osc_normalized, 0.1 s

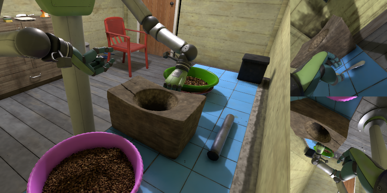R 528 -45 271, -5 98 19, -16 18 -97, 13, tips 15 27 125, 15 67 126, 7 44 74, -10 40 66, -21 39 60. L 580 203 51, 3 -8 -100, -28 96 -8, 30, tips 14 -24 125, 24 -69 126, 7 -69 125, -10 -40 66, -22 -39 59. Camera 1055 -327 448, -67 56 -48, 62 78 4

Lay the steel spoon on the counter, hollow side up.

[0.000, 0.000, 0.000, 0.000, 0.000, 0.000, 0.74, 0.000, 0.000, 0.000, 0.000, 0.000, 0.000, 0.000, 0.000, 0.000, 0.000, 0.000, 0.000, 0.000, 0.000, 0.000, -0.005, 0.005, 0.132, 0.000, 0.000, 0.000, 0.38, 0.000, 0.000, 0.000, 0.000, 0.000, 0.000, 0.000, 0.000, 0.000, 0.000, 0.000, 0.000, 0.000, 0.000, 0.000]
